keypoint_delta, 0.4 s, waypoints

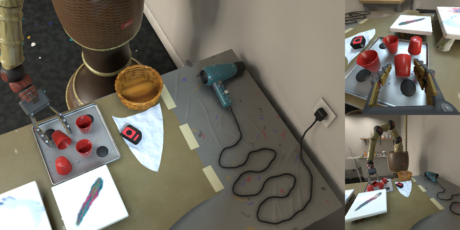R -350 1333 658, 54 60 -59, -74 -1 -68, 70. Base. Camera 1370, 5 87 49, 100 -5 0

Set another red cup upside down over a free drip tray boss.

R500500500480500482520500518 B500500500
